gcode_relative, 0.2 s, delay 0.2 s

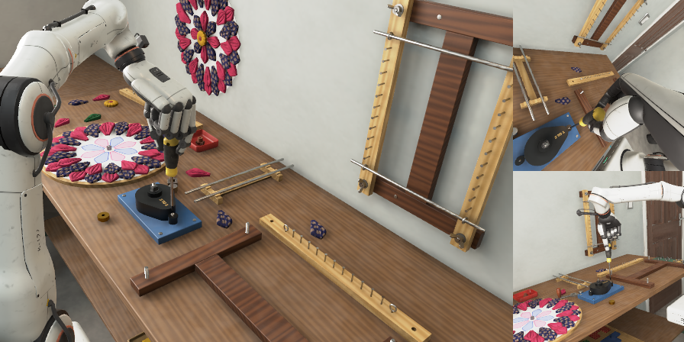R 475 260 1038, -6 -4 -100, 51 -86 1, 12, tips 22 42 176, 22 88 178, 9 64 89, -14 61 79, -31 59 73. Base. Camera 7 -564 1524, 57 65 -50, 77 -64 5

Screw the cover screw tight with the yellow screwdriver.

G91 G1 X1.0 Y1.2 Z1.1 A0.1 B0.0 C19.9 S0.0
